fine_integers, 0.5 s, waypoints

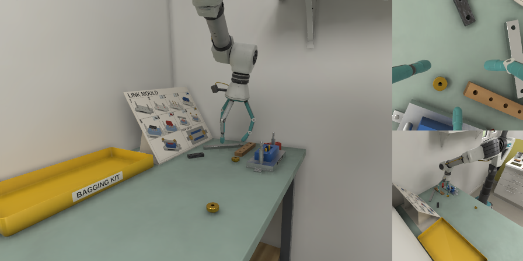R -28 -706 89, 0 -22 -97, -98 -21 4, 88, tips 0 -51 200, 44 25 199, -44 25 199. Base. Camera 626 -147 309, -64 -73 -22, -75 66 -4
-2808,-70611,8927,23043,-18591,2164,8837,0,-5076,19970,4370,2528,19940,-4376,2522,19946,0,0,0

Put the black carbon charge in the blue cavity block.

1551,-77791,6553,26742,-8939,1698,8877,0,-5093,19945,4398,2555,20002,-4427,2605,19962,-4,8,-1
